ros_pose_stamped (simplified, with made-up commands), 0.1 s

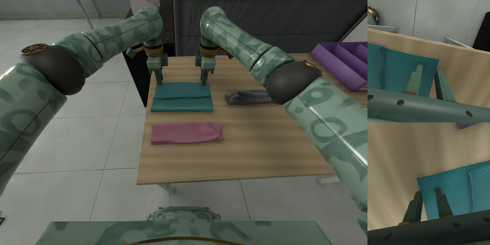R 687 -89 26, -2 2 -100, -100 0 2, 26. L 689 106 27, -1 0 -100, 100 1 -1, 25. Base. Head 0 57. Camera 222 0 399, 54 0 -84, 0 -100 0
right_pose: {position: {x: 0.6867, y: -0.0891, z: 0.0260}, orientation: {x: -0.705, y: 0.709, z: 0.013, w: 0.002}}
right_gripper: {position: 0.0260}
left_pose: {position: {x: 0.6892, y: 0.1064, z: 0.0274}, orientation: {x: -0.705, y: -0.709, z: 0.003, w: 0.003}}
left_gripper: {position: 0.0255}
base: {forward: 0.0000, left: 0.0000, turn_left: 0.000}
head: {pan: -0.002, tilt: 0.999}

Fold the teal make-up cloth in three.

right_pose: {position: {x: 0.6872, y: -0.0890, z: 0.0262}, orientation: {x: -0.706, y: 0.708, z: 0.008, w: 0.005}}
left_pose: {position: {x: 0.6897, y: 0.1069, z: 0.0268}, orientation: {x: -0.705, y: -0.710, z: 0.000, w: 0.000}}
base: {forward: 0.0002, left: 0.0001, turn_left: 0.000}
head: {pan: -0.005, tilt: 0.998}
